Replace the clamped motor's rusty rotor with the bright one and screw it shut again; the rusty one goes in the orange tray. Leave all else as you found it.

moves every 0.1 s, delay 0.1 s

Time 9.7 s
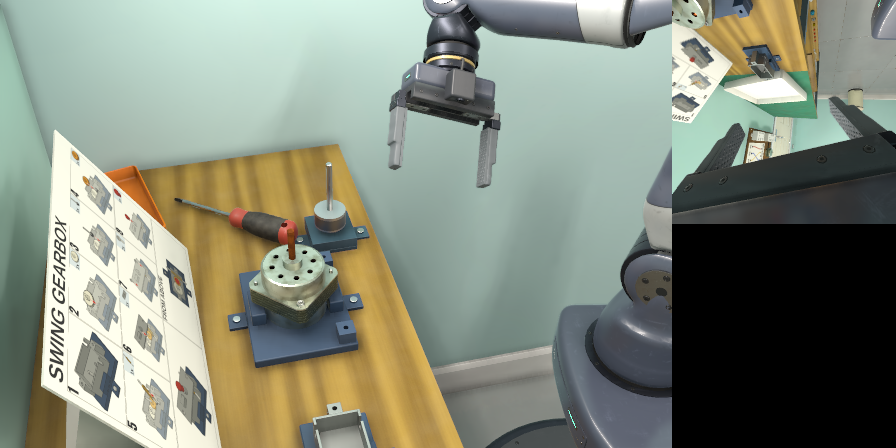C540 R529635435488562423593534512110e604576434

hold
B502496500
B507486500
B513473500
B519461500
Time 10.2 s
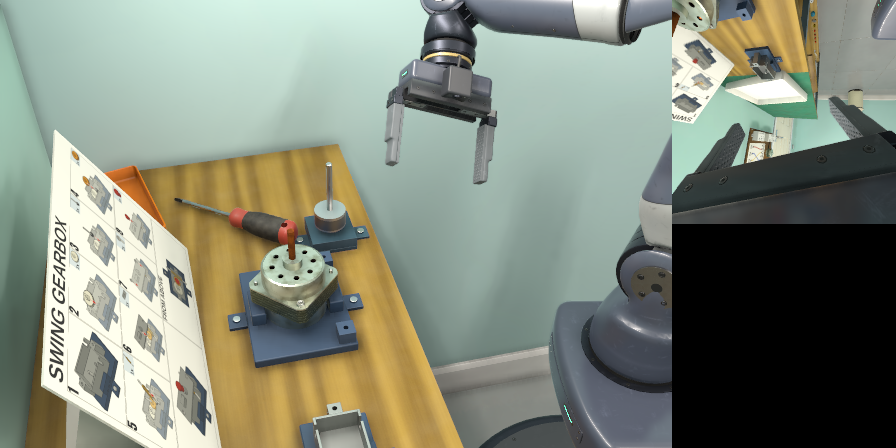C540 R527635438488563423593534512110e602576436

B523452500
B525448500
B525449499
B523453499
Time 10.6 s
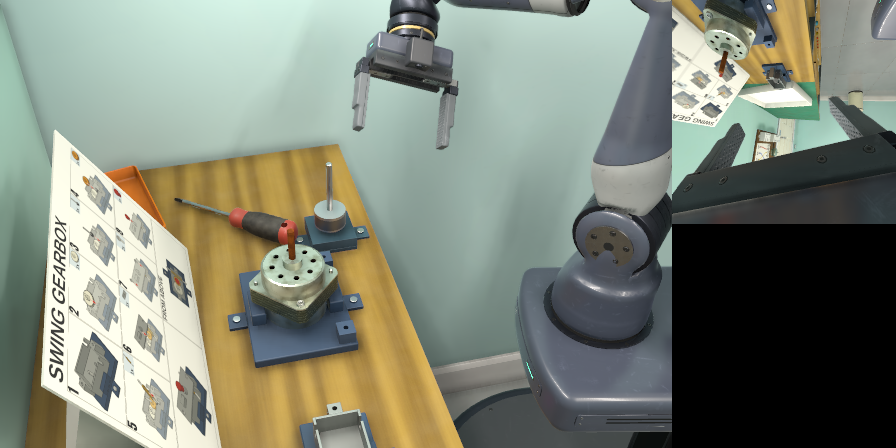C540 R517635460488562423593534512110e593576456

B519462500
B514472500
B507486500
hold
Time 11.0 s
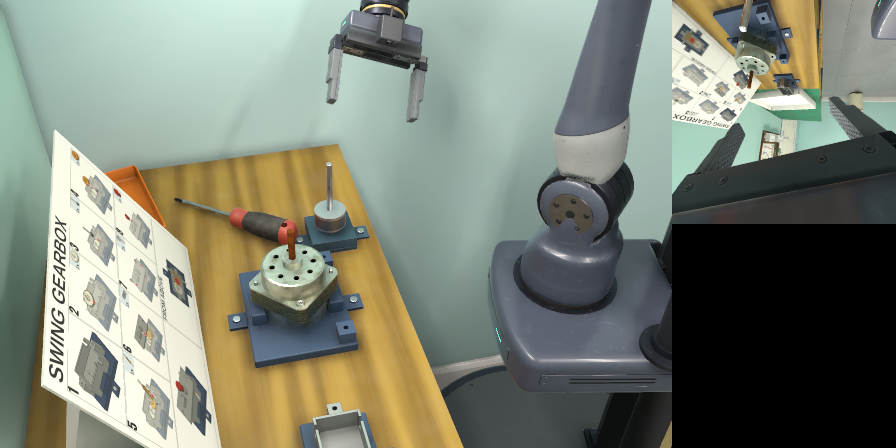C540 R509635475488562423593533512110e585576473

hold
hold
hold
R500500500
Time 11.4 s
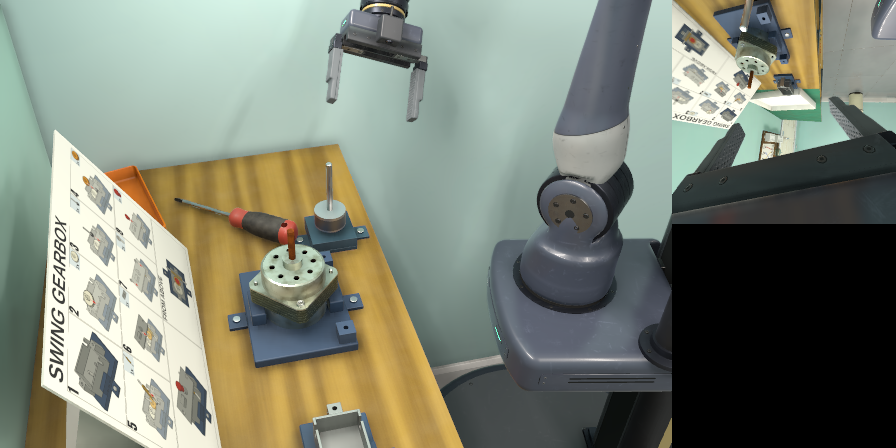C540 R509635475488562423593534512110e584576474

R497501494503501500500
R494503487506501501500
R491506479510502501500
R488507473513503501500
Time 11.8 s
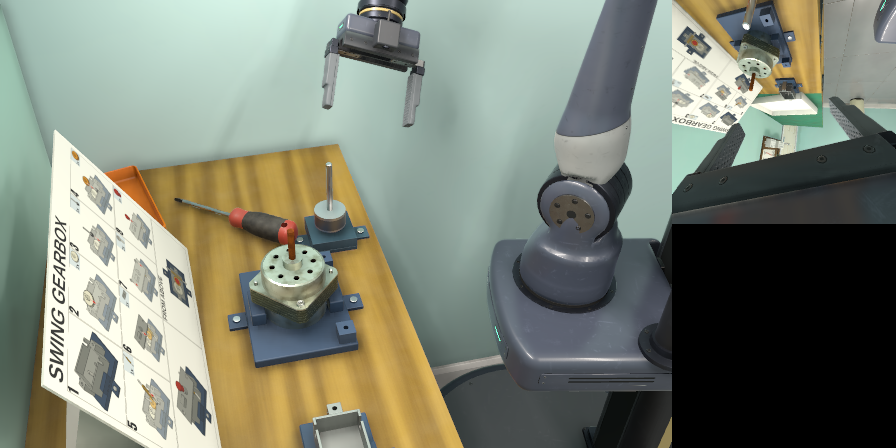C540 R507636471486567427593533513110e586576472

R486508468515503501500
R485508467516503502500
R484508468517504502500
R484508467517504501500
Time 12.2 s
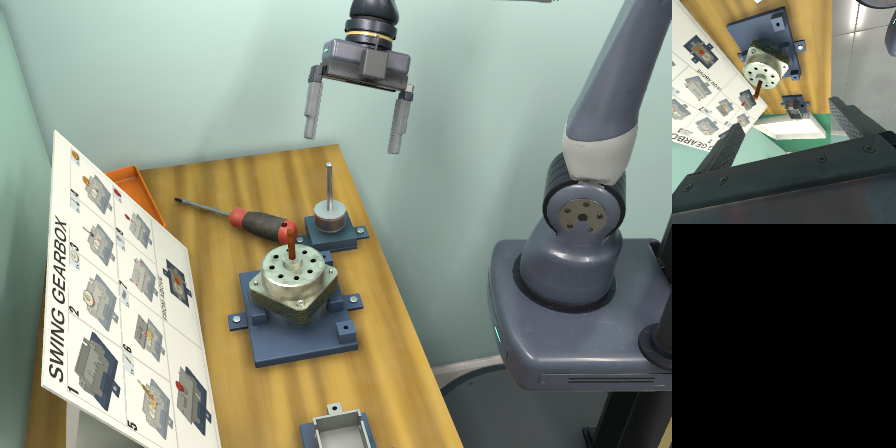C540 R501639457482582445593532516110e592576469

R485508467516503501500
R484508467516503502500
R484506469516504502500
R485506469516504502500
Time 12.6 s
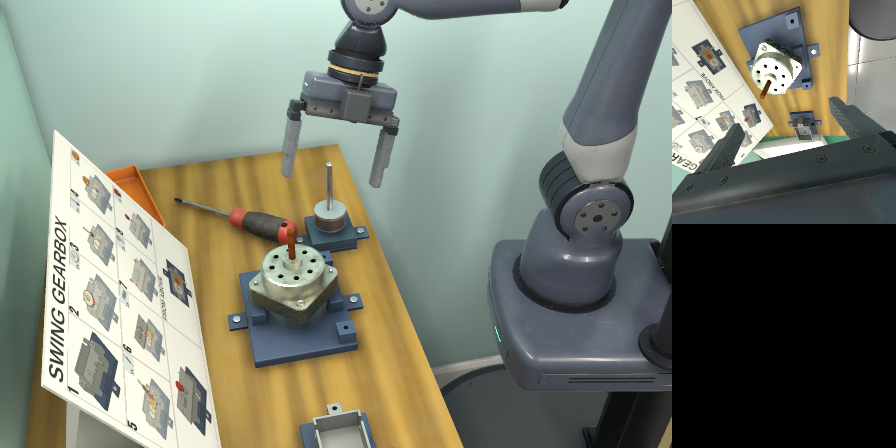C540 R495643442478592468594529519110e591576470

R485506469515503502500
R486505472514503501500
R490504479510502501500
R494502486507502501500
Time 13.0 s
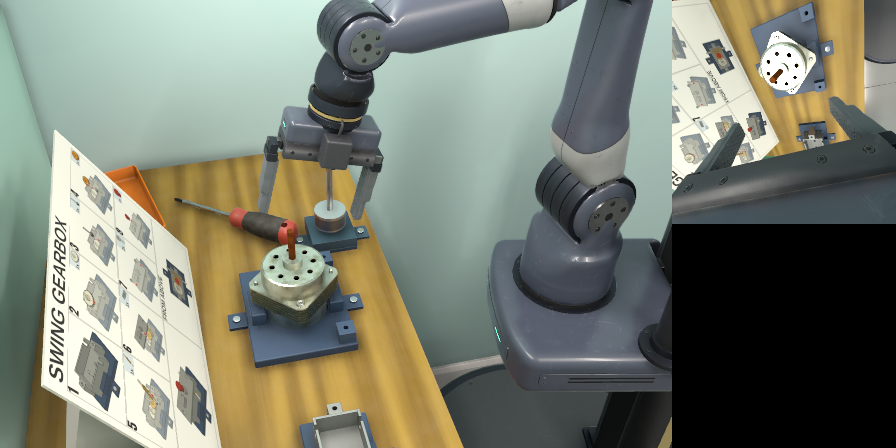C540 R488645429475596490594526521110e582577467

R497500494
hold
hold
hold
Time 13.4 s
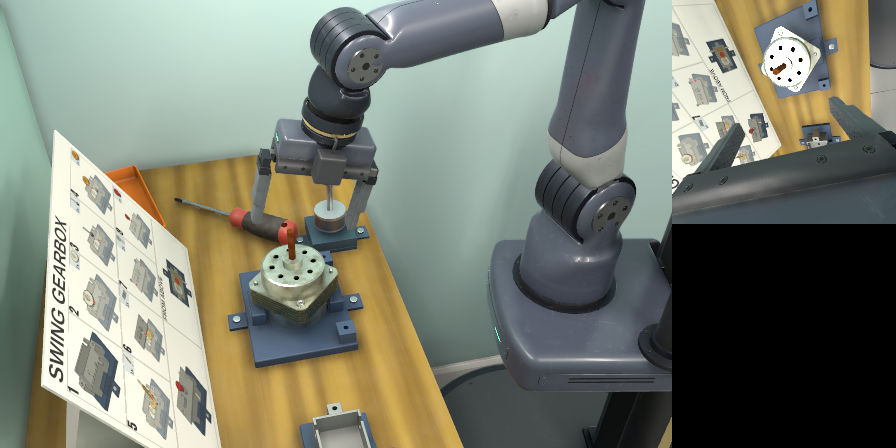C540 R487646426475597494594526521110e578577465

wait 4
R501499501
hold
hold
hold
R500510500501500498460
R499520499501499495460
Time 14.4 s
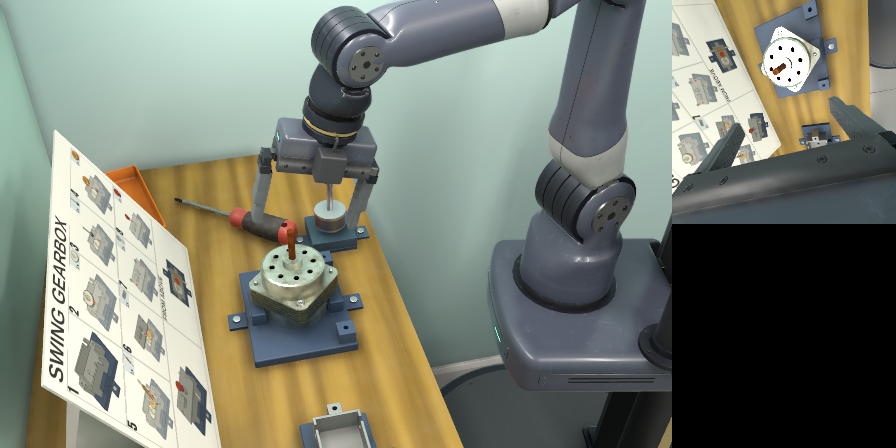C540 R487646426475597494594526521110e578577465

R498527497501499493460
R498531497502500493460
R498533497502500493460
R498532497502500492460
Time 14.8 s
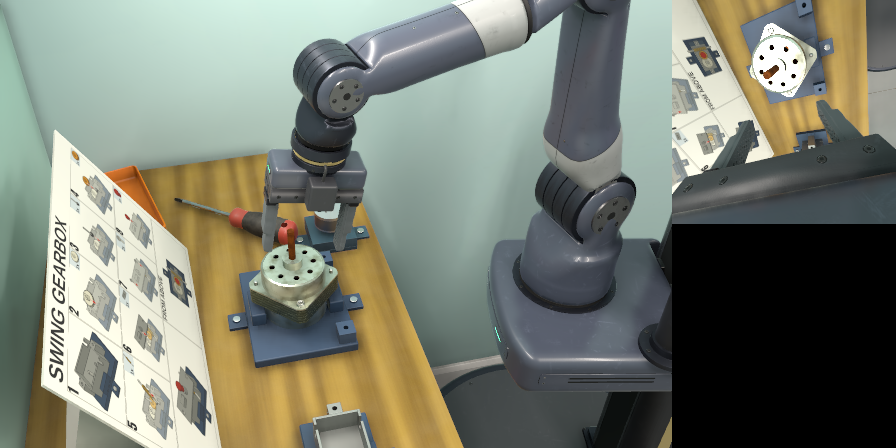C540 R487657425483599496596517522077e571578462

R498533497502500492460
R498531497501499493467
R499527497501499494500
R499521498501500495500
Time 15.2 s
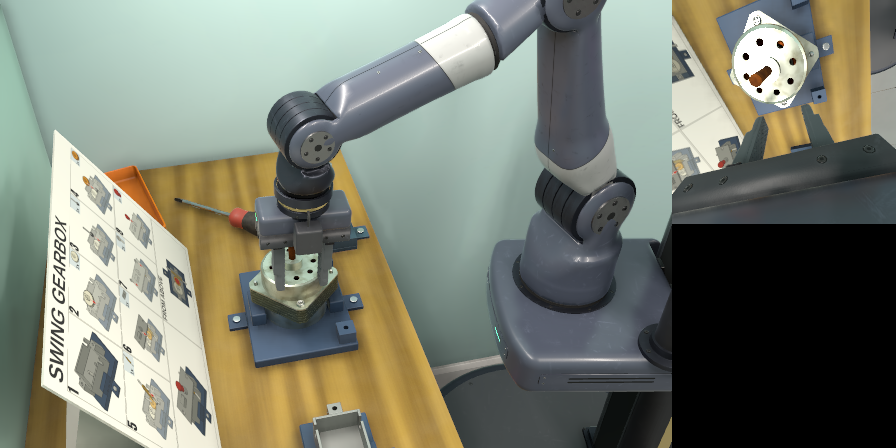C540 R486671423495600499597505523041e560582457

R499511499500500497500
R500502501500500499500
R501499501
hold
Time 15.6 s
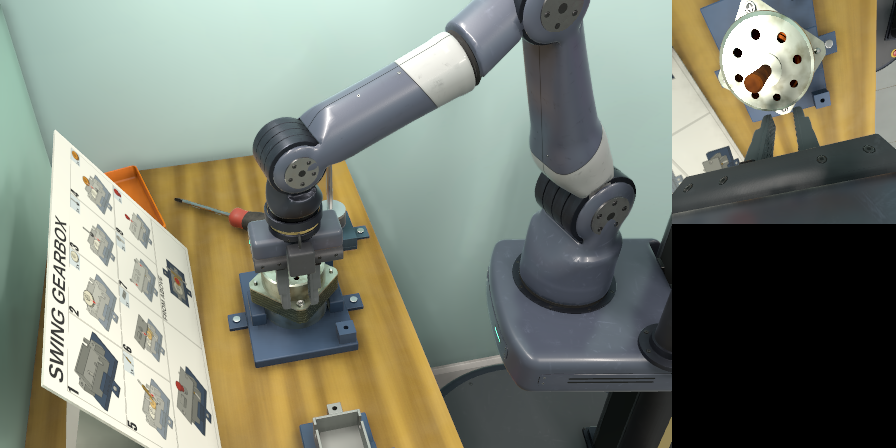C540 R485677423500600500597500523026e556584455

R501500501500500500489
hold
R501502502
R501504502
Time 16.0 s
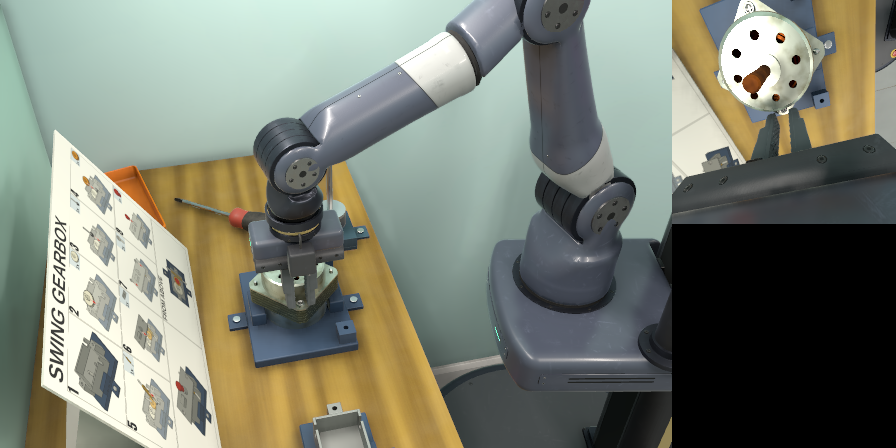C540 R485677423500600500597500523015e556584455

R501504501
R500504500
R500504500
R501503501
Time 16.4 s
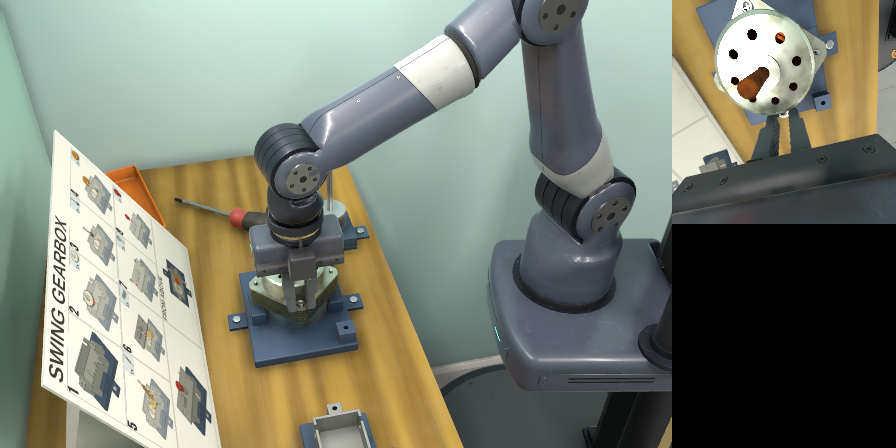C540 R485679423500600500597500523015e555584455

R501502501
R501502501
R501503501
R501499501
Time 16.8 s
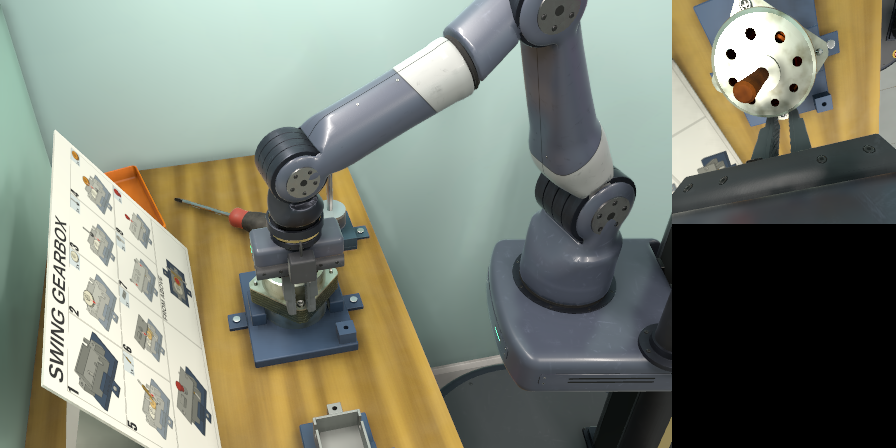C540 R485680423500600500597500523015e555584455

hold
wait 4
R501499501500500500485
R501499501500498500500
R501499501500485500500
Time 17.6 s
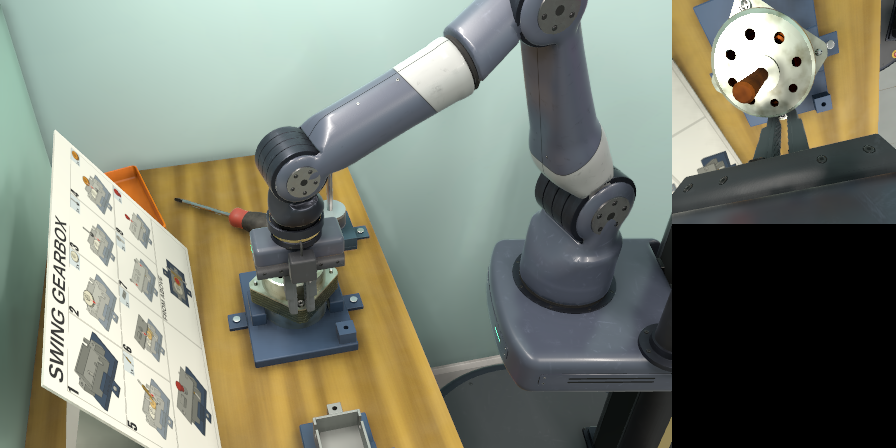C540 R485680423500600500597500523010e555584455

R502499502500472500500
R502499502499467500500
R501499502499471500504
R500500501500499500500
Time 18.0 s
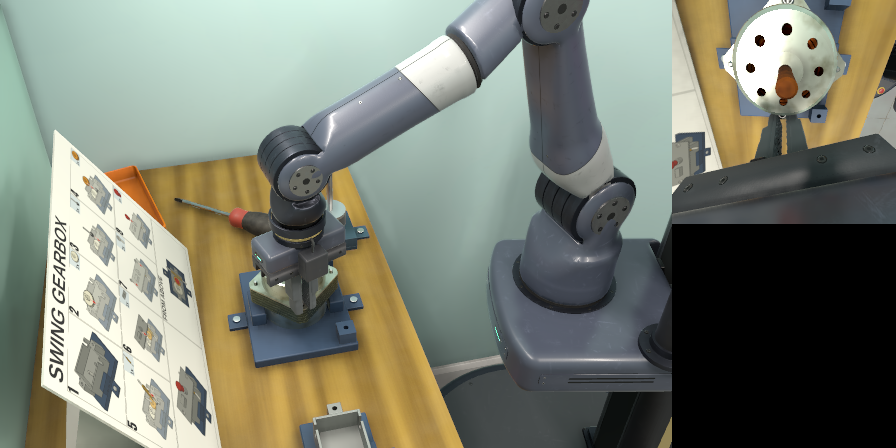C540 R486680423500600500581500559010e555584455

R499500500500529500500
R499499499500544500500
R499499500500547500500
R499500501500547500500
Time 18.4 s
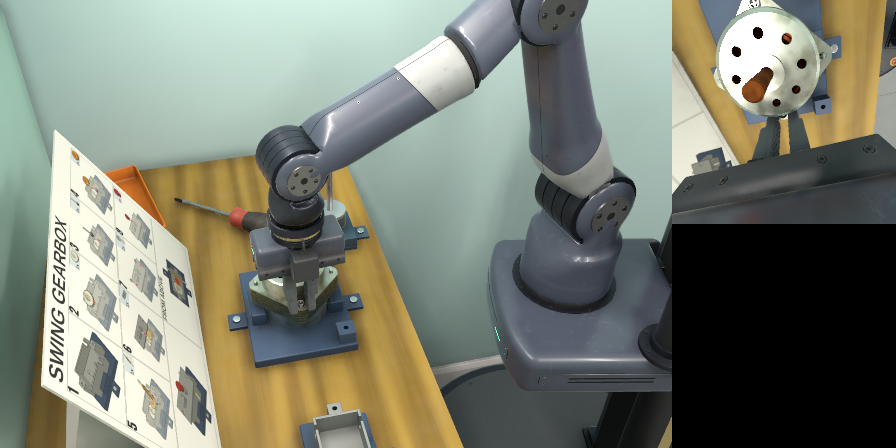C540 R485680423500600500598500521013e555584455

R499500501500540500493
R500499501500508500500
R502499501500473500500
R503499501500457500500
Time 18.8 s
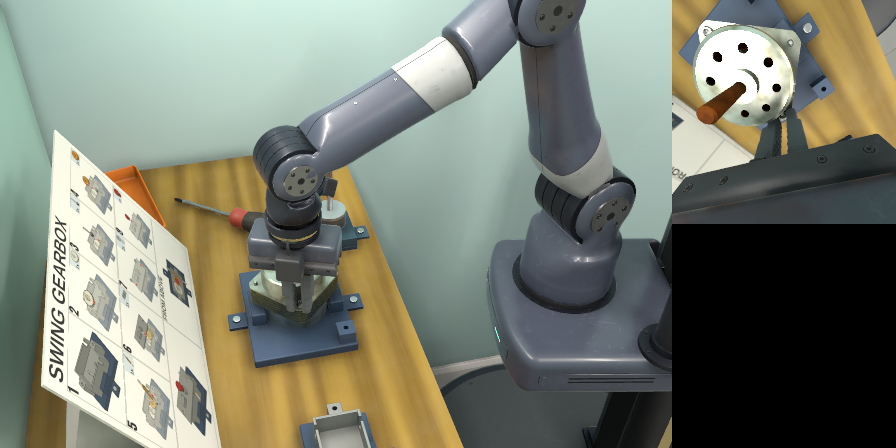C540 R485680423500600500600500491010e554585455

R503499501500454500500
R503499501500453500500
R502499501500459500510
R501499501500492500504
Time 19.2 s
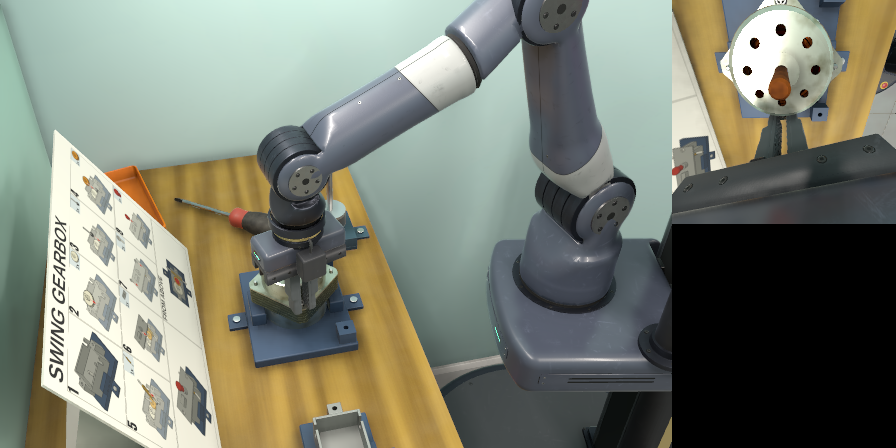C540 R486680423500600500583500556010e555584455

R499499500500527500500
R498500500500544500500
R498500500500547500500
R499499501500546500500
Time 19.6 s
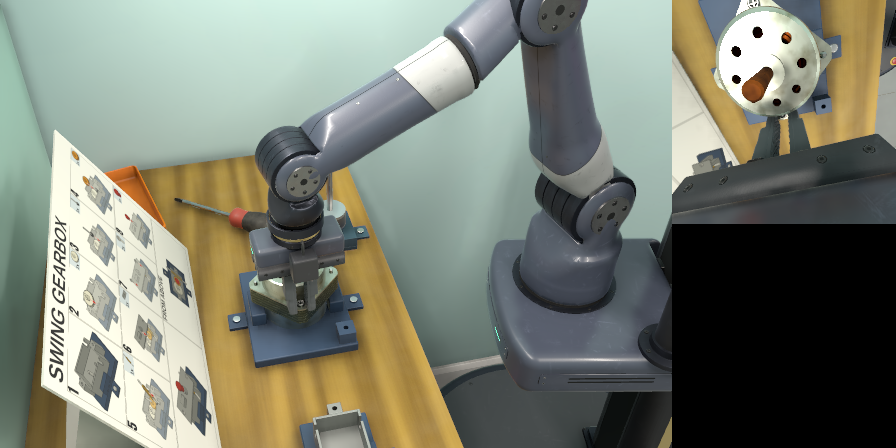C540 R485680423500600500598500521014e555584455

R499499501500540501493
R501500501500508501500
R502500501500473500500
R503500501500456499500
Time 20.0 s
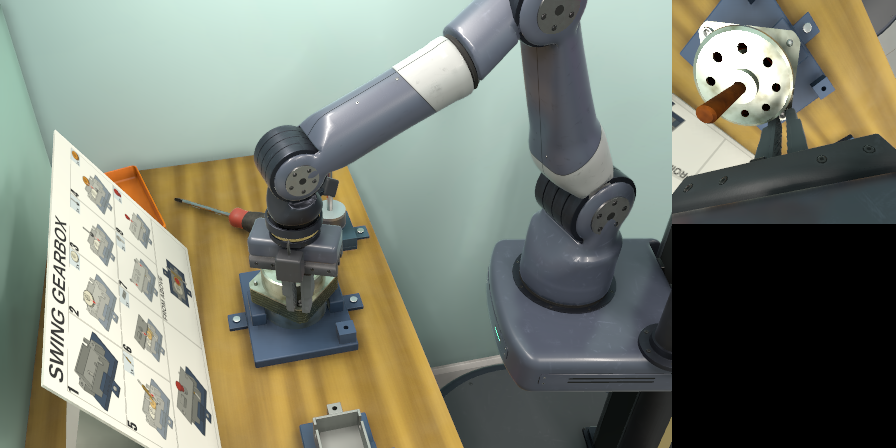C540 R485680423500600500600500491009e555584455

R503500501500454499497
R503500501500454500497
R502500502500460500510
R501500501500492500504
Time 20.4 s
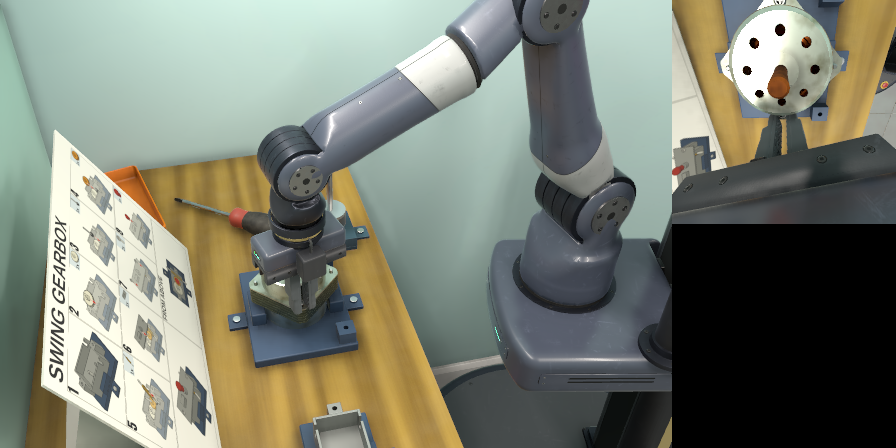C540 R486680423500600501583500556010e555584455

R499500500500527500500
R498499500500543500500
R498499500500546500500
R499499500500547501500
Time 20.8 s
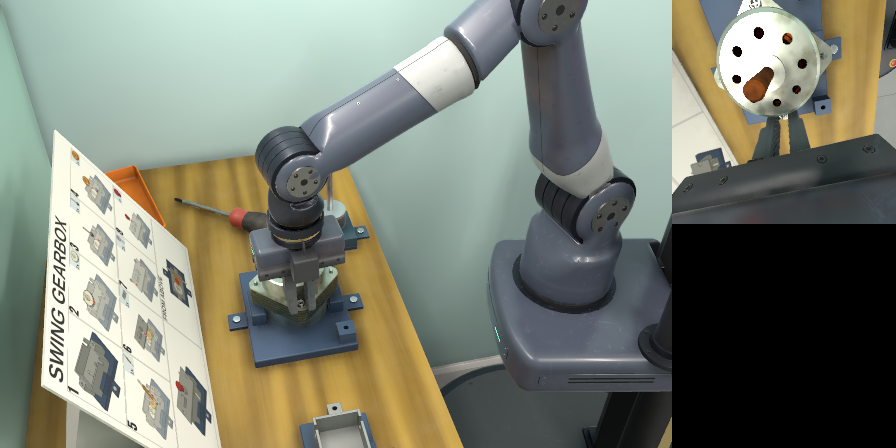C540 R485680423500600501598500522013e555584455

R499500501500541501493
R500500501500509500500
R502500501500473500500
R503500501499456500500
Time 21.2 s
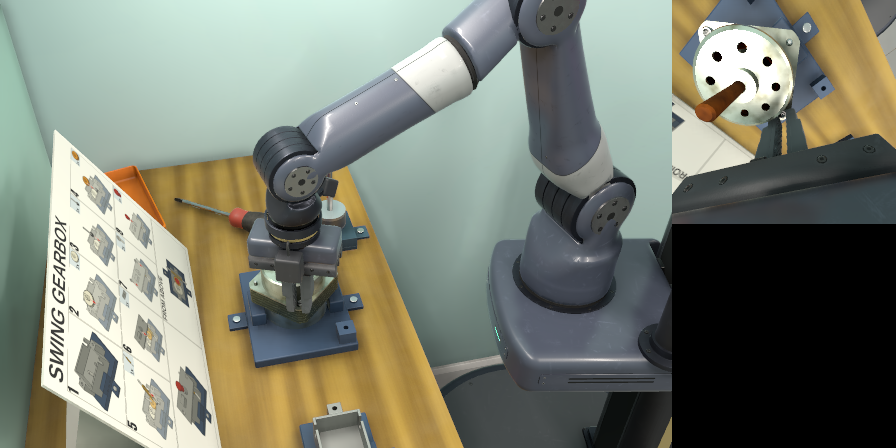C540 R485680423500600500599500490009e554585455

R503500502499452499497
R503500502500452499500
R502500502500460500504
R500500501500493500500
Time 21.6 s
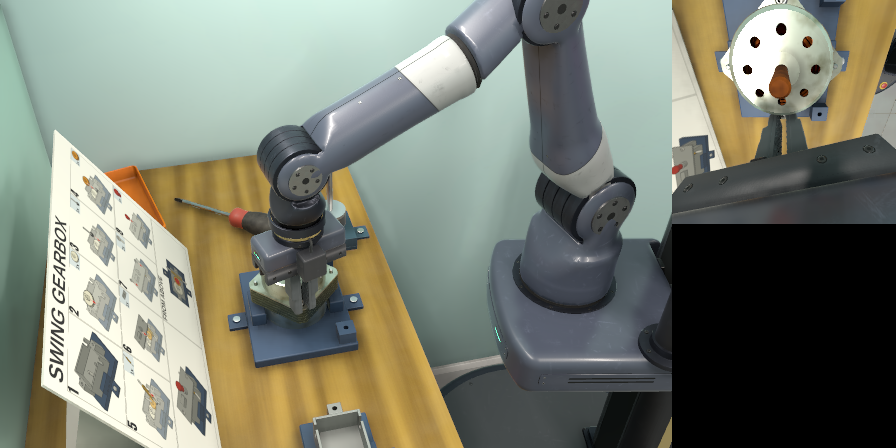C540 R486680423500600500583500556010e555584455

R499500500500526500500
R498499500500544500500
R499499500500547500500
R499500501500546500500
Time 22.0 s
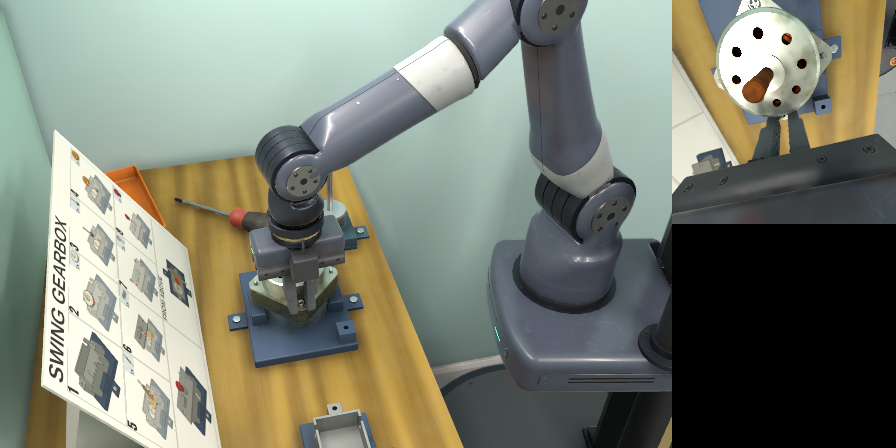C540 R485680423500600500598500521013e555584455

R499500501500540501493
R500499501500508501500
R502499500500473500500
R503499500500456500500
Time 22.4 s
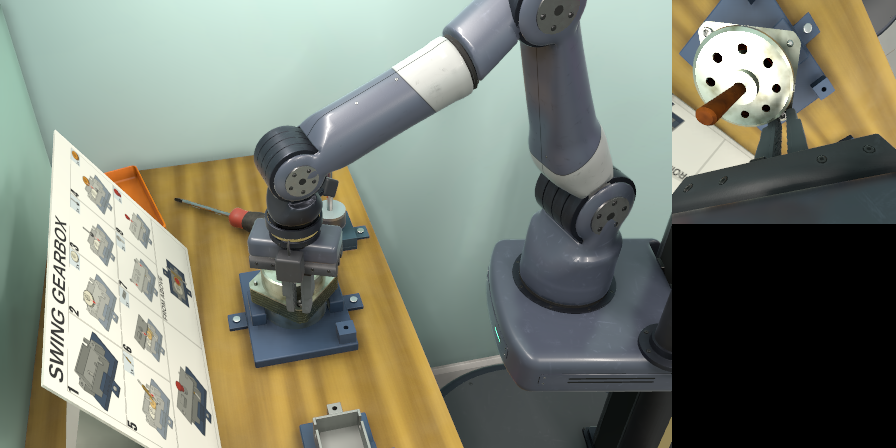C540 R485680423500600500600500490010e554585455

R503499501500453500500
R503499501500453499500
R502499501500460499510
R501499501500492500504
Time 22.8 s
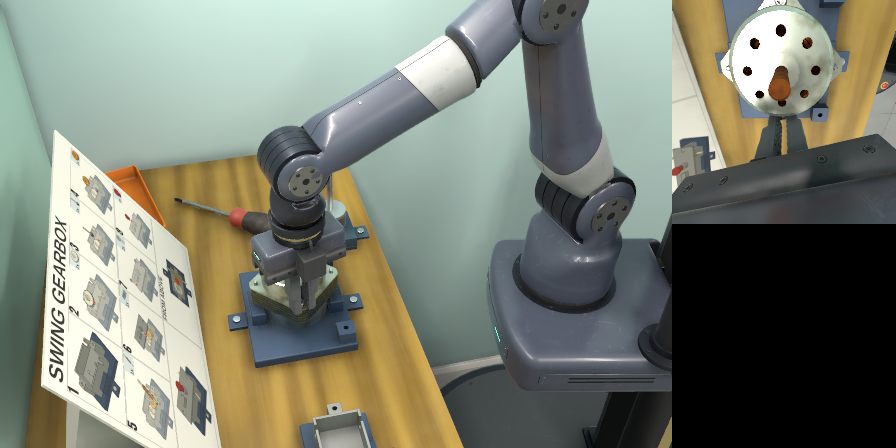C540 R486680423500600500583500556010e555584455

R500499500500528500500
R499499500500544500500
R498500500500546500500
R498500501500546500500
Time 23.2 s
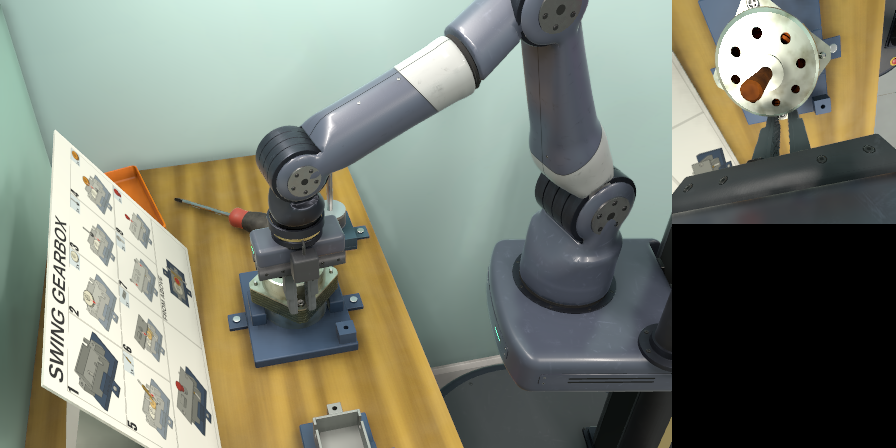C540 R485680423500600500598500521014e555584455

R499500501500540500493
R501499501500508500500
R502499500500474500500
R503499501500456500500
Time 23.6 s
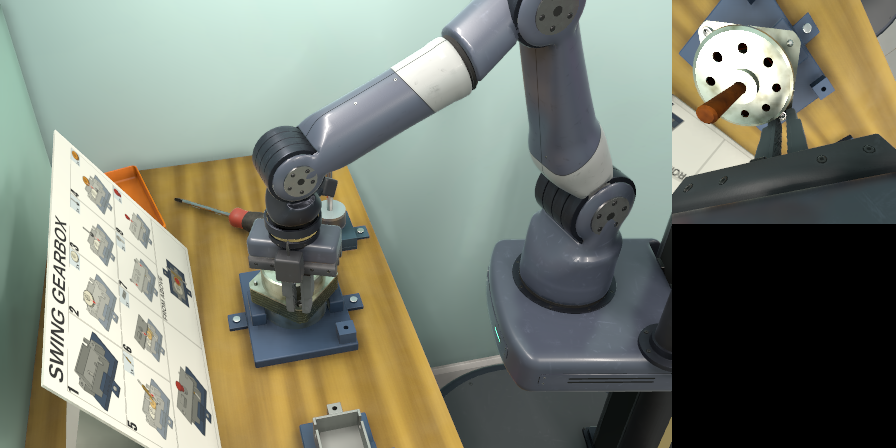C540 R485680423500600500600500491010e554585455

R503499501499454500497
R503499501499454500497
R502499501500461500504
R501499501500492500500
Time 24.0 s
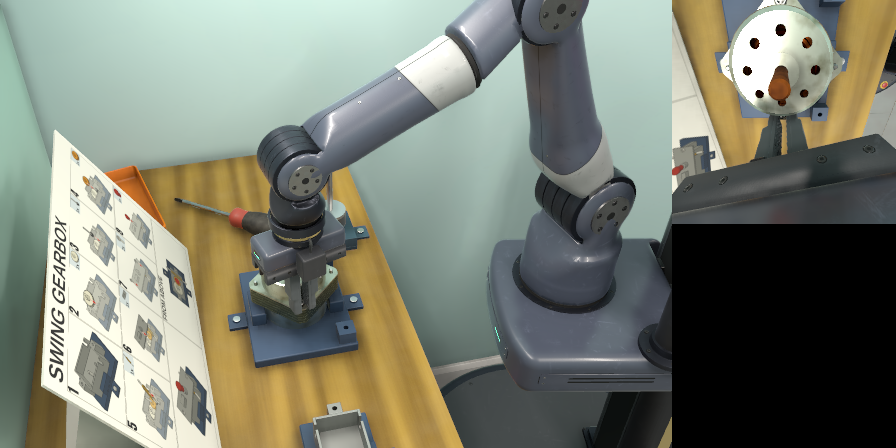C540 R486680423500600500583500556010e555584455

R499499500500527500500
R498500500500544500500
R498500500500547500500
R499500501500546501500
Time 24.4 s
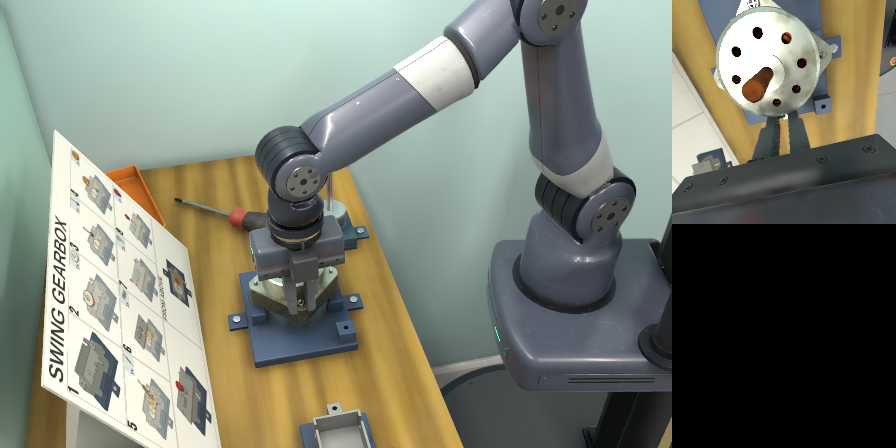C540 R485680423500600500598500521014e555584455

R499499501500540501493
R501499501500507500500
R502500501500473500500
R503500501500457500500
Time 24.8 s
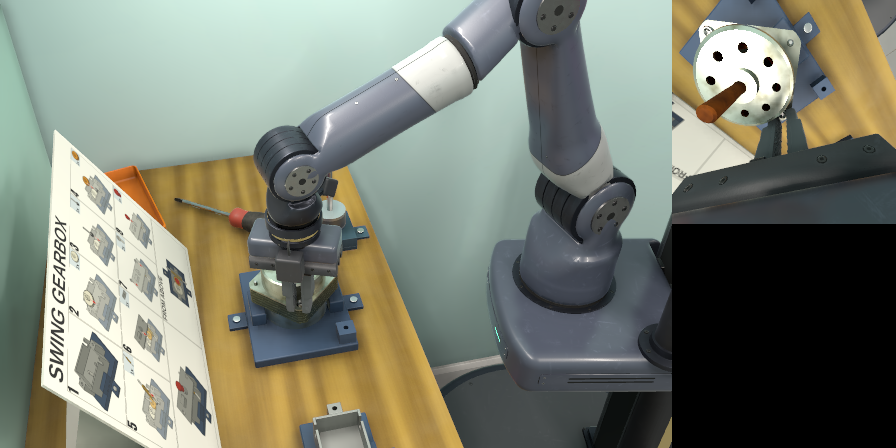C540 R485680423500600500600500491010e554585455

R503500501500453499500
R503500502500453499497
R502500502500456499500
R501500501500474500500
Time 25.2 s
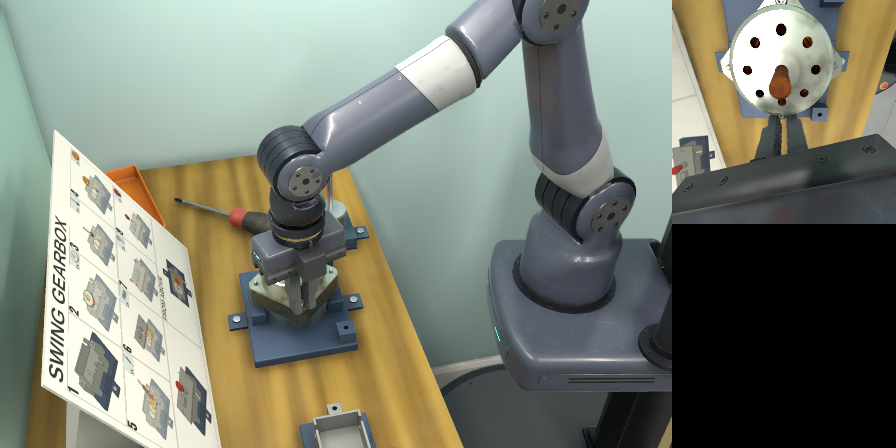C540 R486680423500600500583500556010e555584455

R501500501500491500500
hold
hold
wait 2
R499500500500519500510
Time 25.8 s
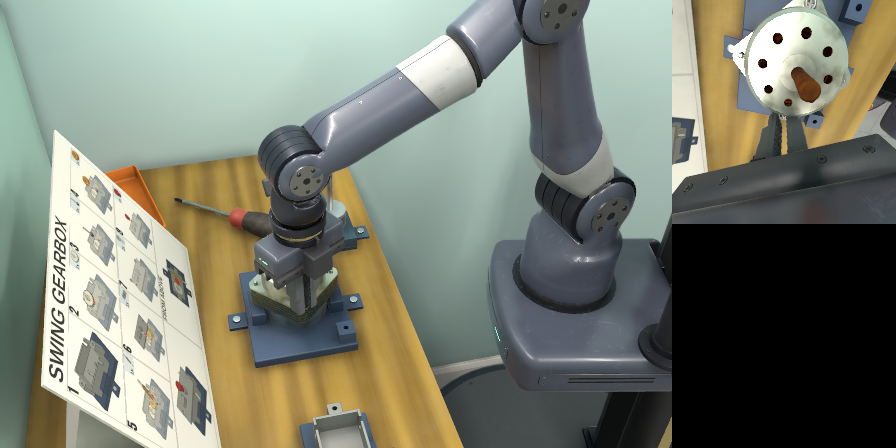C540 R486680423500600500573500568010e555584455

R499500500500538500504
R499499500500545501500
R499499500500547501500
R498499500500547501500
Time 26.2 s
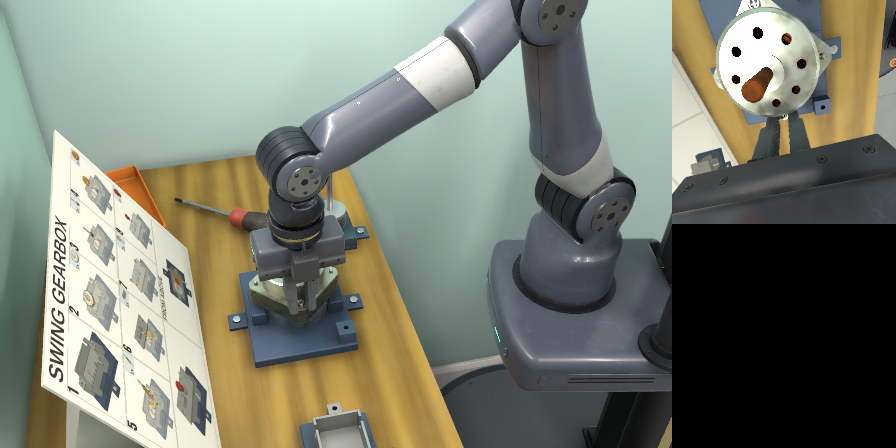C540 R486680423500600500598500522014e555584455

R498500501500541500493
R500500501500508500500
R502500501500473500500
R503500501500456500500
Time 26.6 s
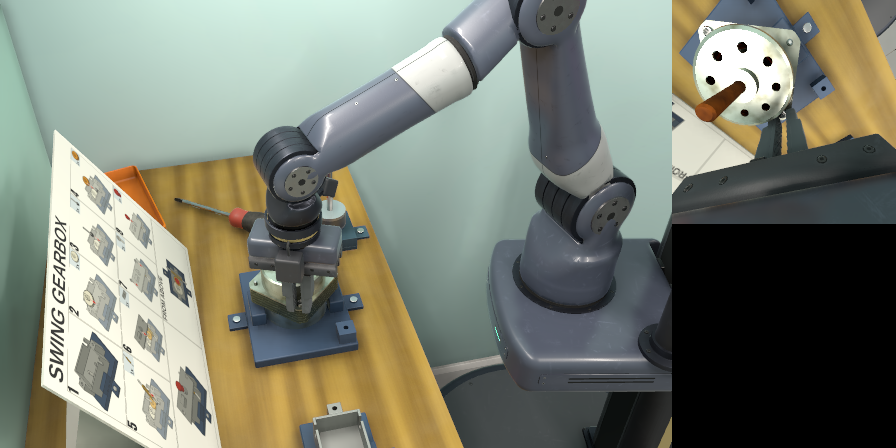C540 R485680423500600500600500491010e554585455

R503500502500454499497
R502500502500453499497
R502500502499460499504
R500500501499491500500
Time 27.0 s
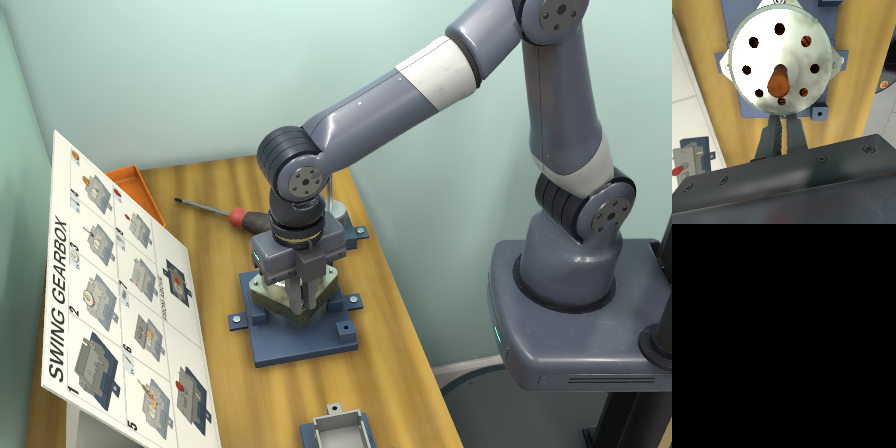C540 R486680423500600500583500555010e555584455

R499500500500526500500
R499499500500544501500
R499499500500546501500
R499499501500547500500
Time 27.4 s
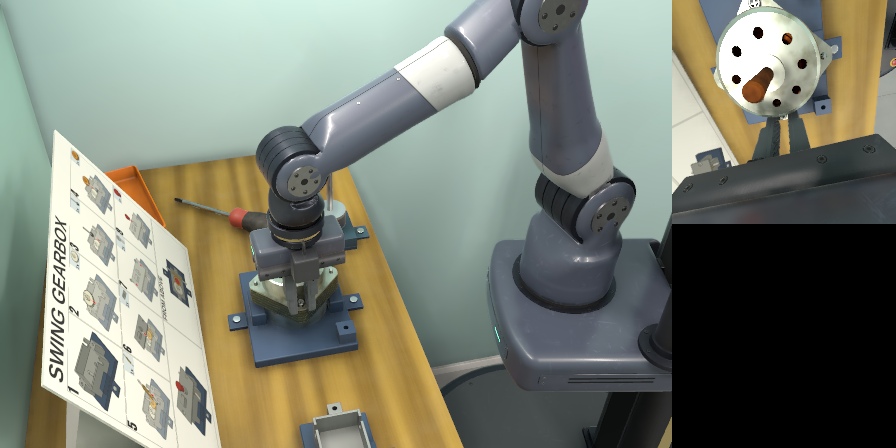C540 R486680423500600500598500522013e555584455

R498499501500541500493
R500500501500508500500
R502500500500473500500
R503500500500457500500
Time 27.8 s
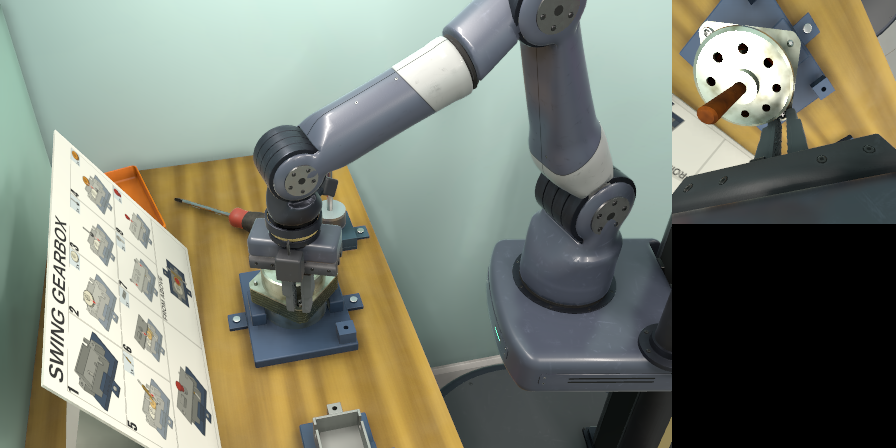C540 R485680423500600500600500491010e554585455

R503500501500453500497
R503500501500454500497
R502500501500460499504
R501500501500492499500
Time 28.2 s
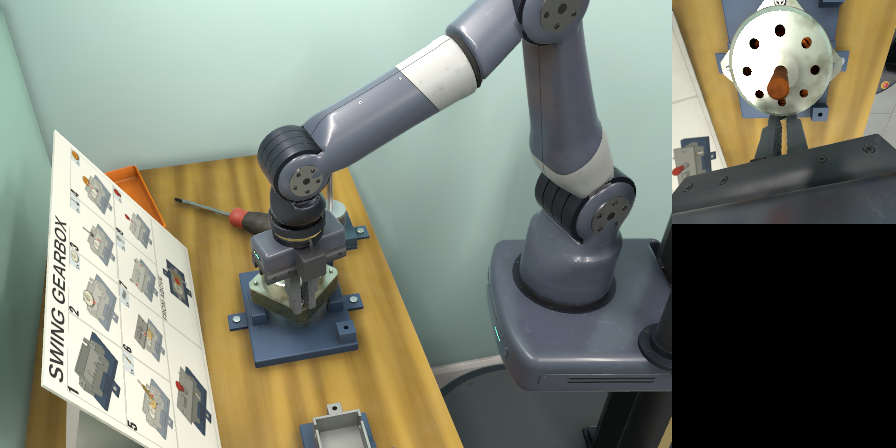C540 R486680423500600500583500556010e555584455

R499499500500527500500
R499499500500543501500
R499499500500547501500
R498500501500547500500
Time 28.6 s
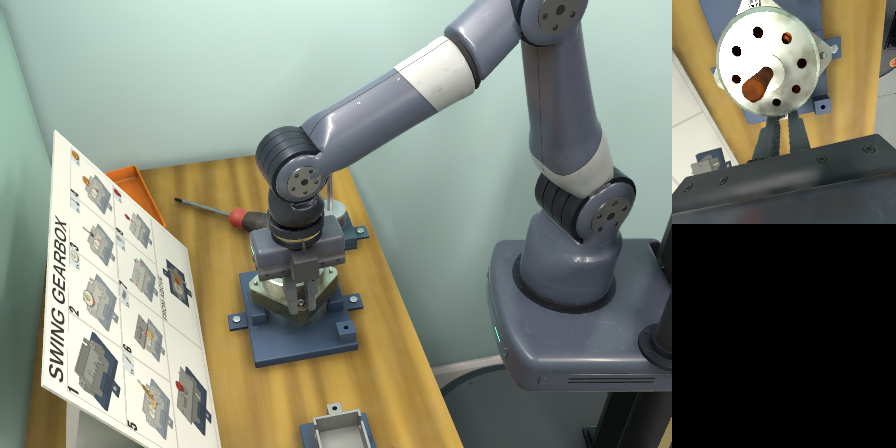C540 R486680423500600500598500521014e555584455

R498500501500540500493
R500500501500508500500
R502499500500473500500
R503499501500456500500
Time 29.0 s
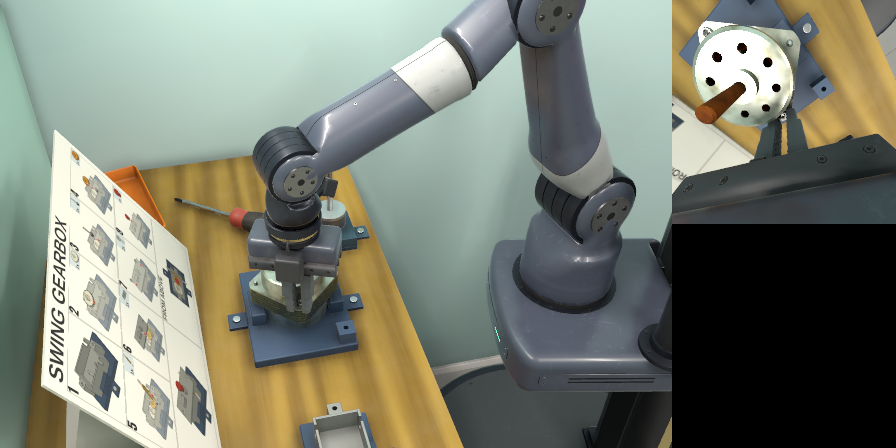C540 R485680423500600500600500491010e554585455

R503499501499453500497
R503499501499453500497
R502499501500461500510
R501499501500492500504
